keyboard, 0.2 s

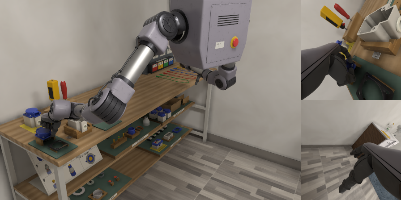R 368 583 1689, -1 100 5, 99 0 14, 96, tips 15 -12 123, 26 105 124, 5 106 125, -16 106 122, -40 102 103. L -458 629 1085, -31 95 1, 44 15 -89, 7, tips 15 -31 108, 22 -62 110, 5 -43 74, -11 -40 66, -27 -38 59. Base. Camera 1455, 0 39 92, 100 -1 0

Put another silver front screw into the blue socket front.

L> a1 r1 w3
